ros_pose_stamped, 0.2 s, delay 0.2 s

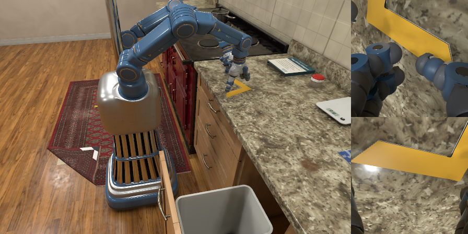R 555 -234 980, 9 5 -99, 86 50 10, 115, tips 0 -72 115, 15 70 118, -15 71 117. L 606 -96 965, 25 -53 -81, -57 60 -57, 12, tips 0 18 116, 15 -17 117, -15 -17 117. Camera 46 -1188 1548, 15 78 -61, 98 -20 -1
right_pose: {position: {x: 0.5549, y: -0.2336, z: 0.9799}, orientation: {x: 0.499, y: 0.865, z: 0.046, w: 0.025}}
right_gripper: {position: 0.1146}
right_thumb: {thumb_x: 0.0000, thumb_y: -0.0723, thumb_z: 0.1153}
right_index: {index_x: 0.0152, index_y: 0.0705, index_z: 0.1176}
right_middle: {middle_x: -0.0153, middle_y: 0.0705, middle_z: 0.1172}
left_pose: {position: {x: 0.6057, y: -0.0958, z: 0.9654}, orientation: {x: -0.327, y: 0.893, z: -0.309, w: 0.026}}
left_gripper: {position: 0.0119}
left_thumb: {thumb_x: 0.0000, thumb_y: 0.0179, thumb_z: 0.1158}
left_index: {index_x: 0.0152, index_y: -0.0166, index_z: 0.1171}
left_middle: {middle_x: -0.0152, middle_y: -0.0166, middle_z: 0.1171}

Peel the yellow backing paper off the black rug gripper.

right_pose: {position: {x: 0.5590, y: -0.2295, z: 0.9552}, orientation: {x: 0.498, y: 0.866, z: 0.046, w: 0.025}}
right_thumb: {thumb_x: 0.0000, thumb_y: -0.0720, thumb_z: 0.1152}
right_index: {index_x: 0.0152, index_y: 0.0708, index_z: 0.1174}
right_middle: {middle_x: -0.0153, middle_y: 0.0700, middle_z: 0.1176}
left_pose: {position: {x: 0.6038, y: -0.0966, z: 0.9501}, orientation: {x: -0.328, y: 0.893, z: -0.308, w: 0.027}}
left_gripper: {position: 0.0122}
left_thumb: {thumb_x: 0.0000, thumb_y: 0.0177, thumb_z: 0.1164}
left_index: {index_x: 0.0152, index_y: -0.0169, index_z: 0.1173}
left_middle: {middle_x: -0.0152, middle_y: -0.0169, middle_z: 0.1173}
